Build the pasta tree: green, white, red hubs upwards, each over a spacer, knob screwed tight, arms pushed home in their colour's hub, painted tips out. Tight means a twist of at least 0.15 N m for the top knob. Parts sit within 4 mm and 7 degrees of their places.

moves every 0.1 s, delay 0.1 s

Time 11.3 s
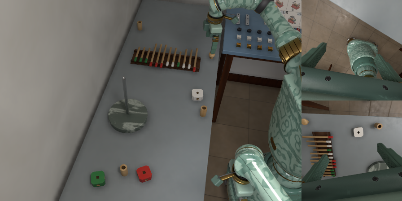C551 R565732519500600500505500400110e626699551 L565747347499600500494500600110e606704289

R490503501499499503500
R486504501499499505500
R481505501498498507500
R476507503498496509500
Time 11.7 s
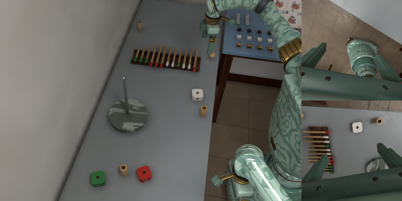C551 R560734519494600498507499400110e625699551 L565747347499600500494500600110e606704289

R471507505500495511500
R466507507501494514500
R461506510503492517500
R456505514505490519500
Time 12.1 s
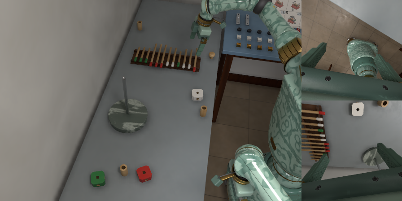C551 R546737522477597498515501401110e623699551 L565747347499600500494500600110e606704289

R452502518509487521500
R450499520513485524500
R450495522517482525500
R450491523522480525500
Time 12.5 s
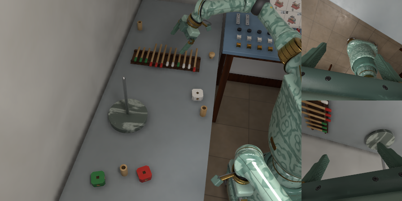C551 R525738531448585504532524408110e621701551 L565747347499600500494500600110e606704289

R452487521526478526500
R456483518531476525500
R462481513535474524500
R468482506538473523500
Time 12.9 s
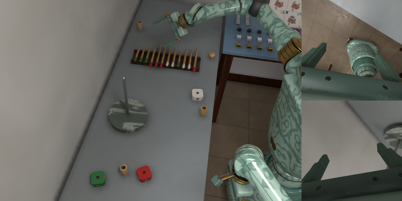C551 R504732540419557511542571443110e619702550 L565747347499600500494500600110e606704289

R475485499540473521500
R481488492542472520500
R485490486544472519500
R489493481546473518500
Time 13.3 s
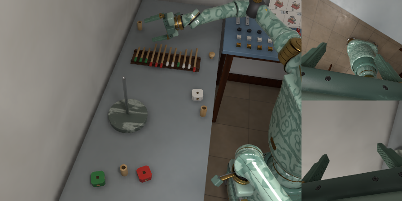C551 R493726538404527498526595515110e617704550 L565747347499600500494500600110e606704289

R493498478545474517500
R498505477543475515500
R503511477540476514500e491505497
R507516478536477512500e492503497
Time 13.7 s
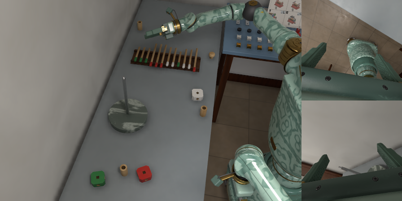C551 R491727529405514472487564576110e614707549 L565747347499600500494500600110e606704289

R509519479531478510500
R510521482527480509500
R510520486523483508500
R510518489519485506500
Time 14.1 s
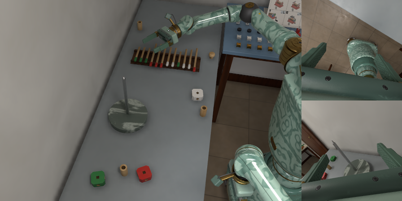C551 R494736520415519451454520587110e611708547 L565747347499600500494500600110e606703289

R510515492514488504500
R508511495510492503500
R504506497506495502500
R502502499
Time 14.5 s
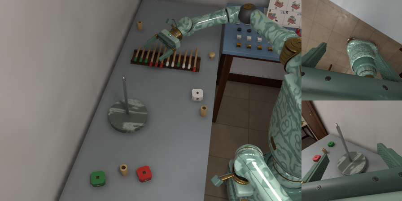C551 R498742517423526442440500580110e610710547 L565747347499600500494500600110e606703289

hold
R501500500500500499500
hold
hold
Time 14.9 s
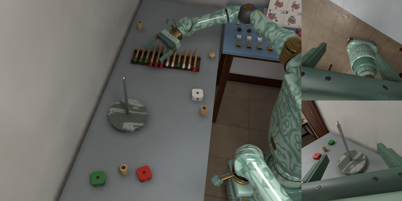C551 R498743517423527441439500579110e609710547 L565747347499600500494500600110e606703289

R500503499e500508501 L500503500e499502500
R499510499e501520501 L500510500e497510499
R499519500e501529502 L499517500e496521498
R500524501e501532502 L499523500500500499500e495526498
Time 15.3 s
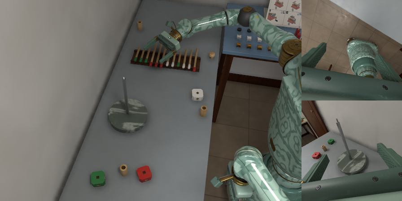C551 R498746516423527441439500579110e609714547 L565750347499600500494500600110e605706289

R500526500500500500500e501531501 L500526500e495526498
R500522500e500526501 L501522500e496523498
R501517500e500522502 L501517499e496520497
R501518500e501523503 L500517499e496522497
